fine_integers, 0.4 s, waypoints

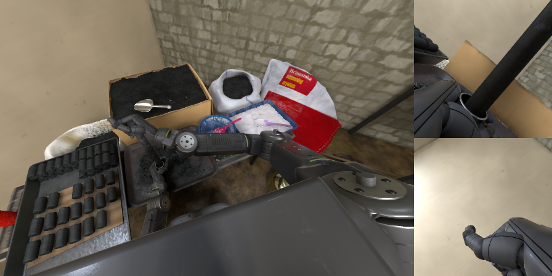R 403 160 378, -12 99 6, 92 9 38, 0, tips 51 56 84, 18 35 53, 5 32 56, -8 26 53, -19 22 62. L 444 88 75, 72 -68 -11, -69 -72 -6, 0, tips 14 -32 102, 18 -44 103, 3 -42 103, -10 -42 102, -23 -50 92. Base. Camera 119 -21 682, 53 -16 -84, -29 -96 0
40307,16045,37834,-8573,-14719,-14398,0,5065,5632,8396,1802,3470,5278,456,3210,5584,-758,2553,5307,-1877,2200,6222,44423,8827,7483,18887,-8179,17267,0,1435,-3235,10170,1828,-4385,10348,342,-4155,10262,-1041,-4156,10241,-2302,-5025,9196,0,0,0

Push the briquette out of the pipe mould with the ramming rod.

40310,16047,37522,-8541,-14812,-14410,0,5016,5621,8436,1660,3620,5424,457,3510,5284,-727,2666,5324,-1850,2201,6211,44384,8815,7368,18850,-8144,17287,0,1485,-4742,9660,1697,-3545,10058,392,-4174,10264,-1041,-4144,10240,-2296,-4826,9167,-8,-5,1
